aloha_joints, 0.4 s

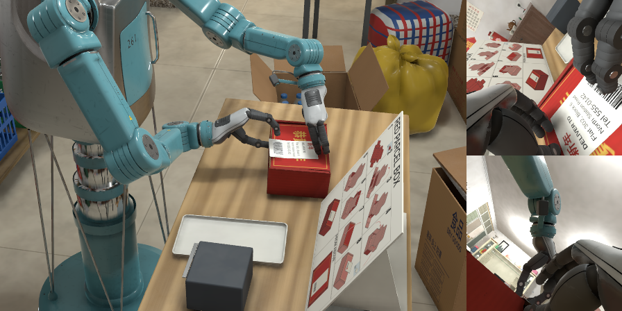R joints 42 23 -100 98 -68 -84 110, 458 -30 99, 87 13 -48, 47 6 88, 31, tips 16 23 125, 21 69 125, 4 69 126. L joints 53 3 -45 65 49 -60 -44, 577 -33 89, 23 0 -97, -24 97 -5, 19, tips 15 -32 123, 20 -64 125, 4 -67 125. Torso joints 328. Base. Camera 659 -1488 1020, -16 82 -55, 98 19 0
[0.929, 0.044, -0.783, 1.132, 0.858, -1.053, -0.772, 0.20, 0.015, -0.032, 0.123, 0.020, -0.064, 0.125, 0.004, -0.067, 0.125, 0.732, 0.406, -1.746, 1.705, -1.186, -1.470, 1.918, 0.32, 0.016, 0.023, 0.125, 0.021, 0.069, 0.125, 0.004, 0.069, 0.126, 0.328, 0.000, 0.000, 0.000]

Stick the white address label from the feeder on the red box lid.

[0.925, 0.042, -0.787, 1.122, 0.862, -1.053, -0.779, 0.37, 0.015, -0.019, 0.125, 0.022, -0.071, 0.126, 0.004, -0.067, 0.125, 0.732, 0.403, -1.746, 1.693, -1.195, -1.472, 1.926, 0.15, 0.015, 0.034, 0.123, 0.021, 0.069, 0.125, 0.004, 0.070, 0.125, 0.327, 0.000, 0.000, 0.000]
